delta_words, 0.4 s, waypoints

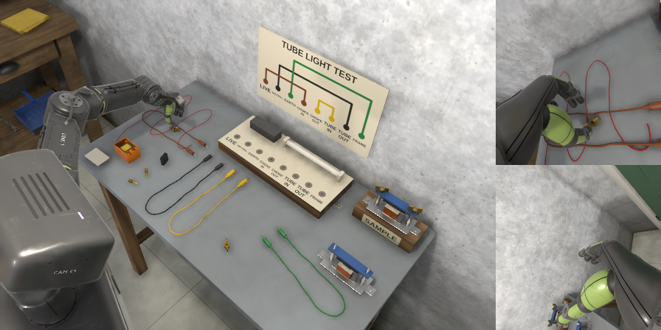R 276 672 108, 34 7 94, 87 35 -35, 96, tips 15 -12 123, 21 106 124, 4 106 125, -13 107 122, -28 104 102. L -245 995 1092, 0 100 -1, -34 -1 -94, 41, tips 15 -19 124, 24 -75 126, 6 -75 125, -10 -40 66, -21 -39 60. Base. Camera 1048, 0 75 66, 100 -1 0

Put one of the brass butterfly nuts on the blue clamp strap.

R right 0 tipaway 0 L left 4 down 17 near 7 tipaway 4 tipright 1 close 12t500494500i500507500m500504501l500500500 B500500500
